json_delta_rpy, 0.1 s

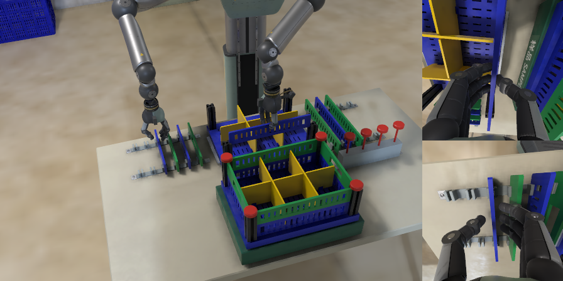R 464 -483 86, -1 0 -100, -15 99 0, 25, tips 0 -22 145, 23 20 147, 0 20 147, -23 20 146. L 613 -28 197, -2 0 -100, 99 15 -2, 2, tips 0 12 144, 23 -8 146, 0 -8 145, -23 -8 146. Base. Camera 1978 -348 1314, -76 5 -65, 11 99 -6

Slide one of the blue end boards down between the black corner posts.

{"right": {"position": {"x": 0.6, "y": 0.8, "z": -6.4}, "rotation": {"roll": 0.1, "pitch": -0.2, "yaw": 0.0}, "grip": 0.13, "thumb": {"thumb_x": 0.0, "thumb_y": 1.2, "thumb_z": -0.4}, "index": {"index_x": 0.0, "index_y": -1.2, "index_z": 0.0}, "ring": {"ring_x": 0.0, "ring_y": -1.1, "ring_z": -0.4}}, "left": {"position": {"x": 0.6, "y": -0.5, "z": -10.8}, "rotation": {"roll": 0.0, "pitch": 0.0, "yaw": -0.2}, "grip": 0.00}}
